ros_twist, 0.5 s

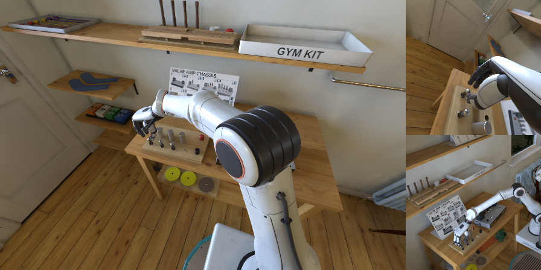R 434 620 99, 2 10 -99, 20 97 10, 27, tips 21 42 176, 34 91 178, 9 91 178, -14 57 94, -30 56 84. Base. Head 19 47. Camera 16 184 680, 64 22 -73, 32 -95 0

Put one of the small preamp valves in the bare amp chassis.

twist: {linear: {x: 0.002, y: 0.000, z: -0.044}, angular: {x: 0.00, y: 0.00, z: 0.00}}
gripper: {position: 0.027}
thumb: {thumb_x: 0.000, thumb_y: 0.000, thumb_z: 0.000}
index: {index_x: 0.000, index_y: 0.000, index_z: 0.000}
middle: {middle_x: 0.000, middle_y: 0.000, middle_z: 0.000}
ring: {ring_x: 0.000, ring_y: 0.000, ring_z: 0.000}
little: {little_x: 0.000, little_y: 0.000, little_z: 0.000}
cmd_vel: {linear: {x: 0.000, y: 0.000}, angular: {z: 0.000}}
head: {pan: 0.00, tilt: 0.00}
